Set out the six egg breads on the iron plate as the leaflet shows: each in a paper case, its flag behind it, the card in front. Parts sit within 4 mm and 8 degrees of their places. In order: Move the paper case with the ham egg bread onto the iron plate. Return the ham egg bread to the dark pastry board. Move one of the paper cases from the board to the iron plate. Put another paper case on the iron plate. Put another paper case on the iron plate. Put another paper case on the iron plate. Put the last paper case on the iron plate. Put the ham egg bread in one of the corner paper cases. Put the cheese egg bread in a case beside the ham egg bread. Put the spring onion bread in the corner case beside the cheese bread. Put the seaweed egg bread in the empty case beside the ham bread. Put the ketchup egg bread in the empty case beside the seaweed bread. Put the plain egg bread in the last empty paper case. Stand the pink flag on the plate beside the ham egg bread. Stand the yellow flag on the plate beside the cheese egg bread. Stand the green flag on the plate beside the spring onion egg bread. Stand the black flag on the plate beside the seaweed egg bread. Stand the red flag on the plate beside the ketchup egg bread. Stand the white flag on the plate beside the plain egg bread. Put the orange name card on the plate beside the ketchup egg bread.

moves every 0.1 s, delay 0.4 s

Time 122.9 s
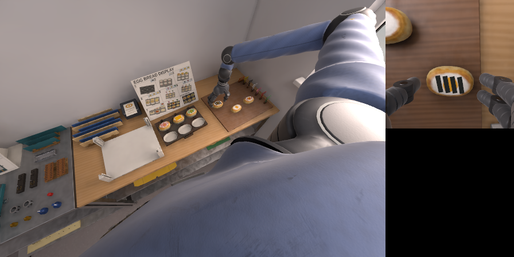C561 R549700420500600500407500463094t500441677i515558678m485558678e632558377 E469560

Rt500504500i500496500m500496500
R500498499t500505500i500495500m500495500
Ri500495500
Rt500504500i500495500m500495500
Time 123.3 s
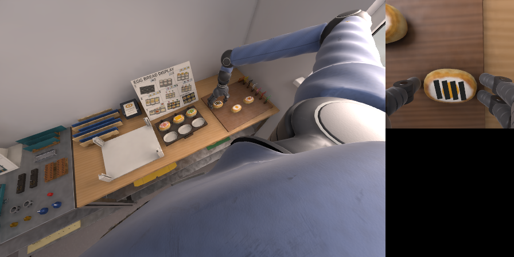C561 R548704419500600500407500463094t500441677i515558678m485558678e631560377 E469560

Rt500504500i500495500m500495500
Rt500504500i500495500m500495500
Rt500501500i500499500m500499500
Rt500504500i500496500m500496500
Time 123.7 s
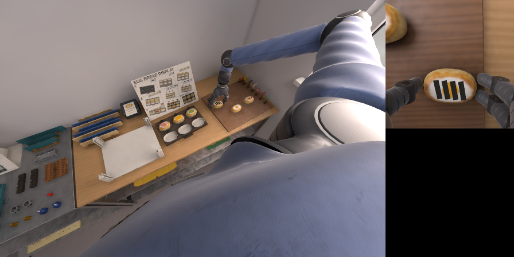C561 R549704419500600500407500463086t500445677i515553678m485554678e631560377 E469560

Rt500505500i500496500
Rm500496500
Rt500505499i500496499m500495499
hold
Ri500497500m500497500
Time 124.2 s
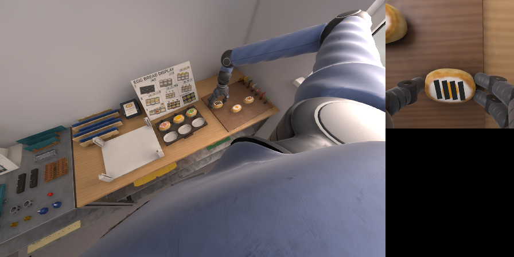C561 R549704419500600500407500463078t500449677i515549678m485549678e631560377 E469560

hold
R499497498t500501500
R498489497
R496481496e501492500
R490481491t500501500i500499500m500499500
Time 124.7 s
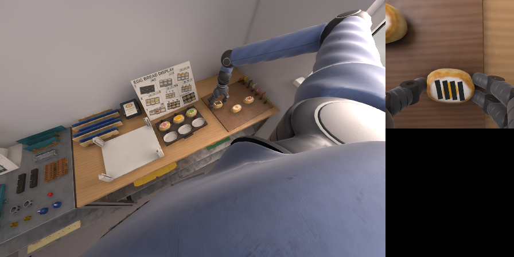C561 R549704419500600500407500463071t500453676i515546678m485546678e631560377 E469560

R483484485500499499500
R475489478500498499500t500501500
R467491474500498500500
R464491470500498500500t500501500
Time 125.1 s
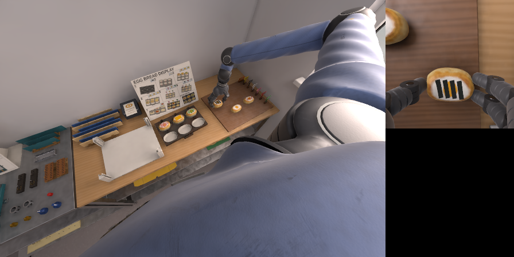C561 R547699418500600500407500463071t500452676i515546678m485546678e632558377 E469560

R462490468500498500500e478501514
R460490467499497500500e474501516
R460490467499497500500e473502516
R461493467500498500500e469504516
